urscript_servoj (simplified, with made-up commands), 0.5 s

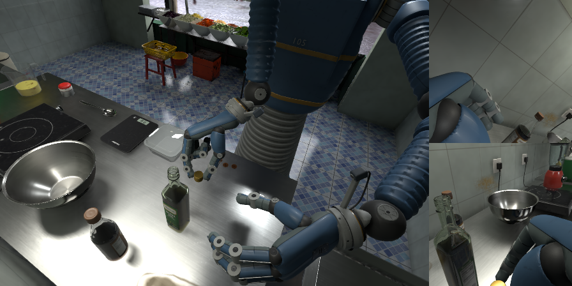R joints 119 -19 16 93 83 44 11, 795 -98 142, 49 17 -85, 34 -94 0, 11, tips 27 49 198, 29 101 200, 11 72 102, -19 69 90. L joints 69 27 98 47 -20 -33 -14, 931 75 229, -6 -94 -34, -100 7 0, 99, tips 26 -12 198, 37 -137 200, 7 -137 199, -22 -138 194. Torso joints 462. Camera 1167 117 708, -64 -30 -71, -48 88 7
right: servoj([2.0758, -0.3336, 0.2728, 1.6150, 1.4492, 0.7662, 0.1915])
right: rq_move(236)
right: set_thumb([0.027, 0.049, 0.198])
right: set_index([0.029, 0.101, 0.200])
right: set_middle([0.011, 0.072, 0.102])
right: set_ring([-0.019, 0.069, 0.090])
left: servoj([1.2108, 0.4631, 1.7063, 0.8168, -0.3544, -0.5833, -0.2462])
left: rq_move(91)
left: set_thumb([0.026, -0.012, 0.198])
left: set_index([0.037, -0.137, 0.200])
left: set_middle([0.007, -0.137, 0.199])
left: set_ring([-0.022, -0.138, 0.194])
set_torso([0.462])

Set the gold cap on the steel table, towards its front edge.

right: servoj([1.7842, -0.1882, 0.4307, 1.4461, 1.2628, 1.0251, 0.2207])
right: rq_move(255)
right: set_thumb([0.030, 0.068, 0.192])
right: set_index([0.032, 0.083, 0.195])
right: set_ring([-0.019, 0.068, 0.090])
left: servoj([1.2101, 0.4661, 1.7078, 0.8207, -0.3536, -0.5864, -0.2476])
